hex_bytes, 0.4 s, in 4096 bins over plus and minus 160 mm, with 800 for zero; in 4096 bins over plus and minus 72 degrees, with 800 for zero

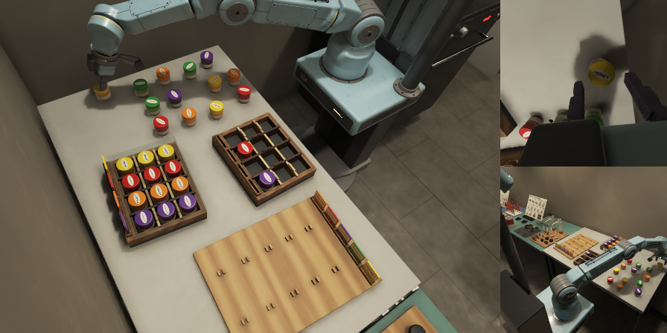R -360 785 769, -27 95 -15, -45 1 89, 55. Base. Camera 861, 8 84 54, 100 -9 0

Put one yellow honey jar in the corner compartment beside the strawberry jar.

80D80D80F8008008003D3800800800
